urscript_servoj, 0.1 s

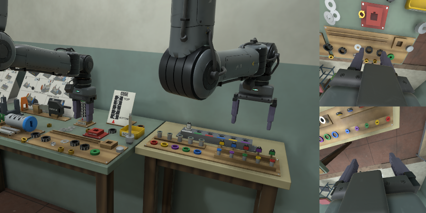R joints -4 -2 16 103 -2 -99 -14, 394 -345 993, 0 0 -100, 0 -100 0, 94. L joints -17 -1 4 102 4 -84 -8, 328 272 913, 1 1 -100, 0 -100 -1, 50. Torso joints 677. Base. Camera -416 -399 1244, 87 40 -27, 43 -90 5
servoj([-0.0707, -0.0270, 0.2843, 1.7955, -0.0396, -1.7206, -0.2462]) # right
rq_move(0) # right
servoj([-0.2963, -0.0212, 0.0649, 1.7756, 0.0691, -1.4698, -0.1357]) # left
rq_move(118) # left
set_torso([0.677])
set_base([0.000, 0.000, 0.0000])

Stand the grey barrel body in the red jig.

servoj([-0.2535, -0.0009, 0.0038, 1.7898, -0.0769, -1.5328, -0.2923]) # left
set_base([0.000, 0.000, -0.0002])
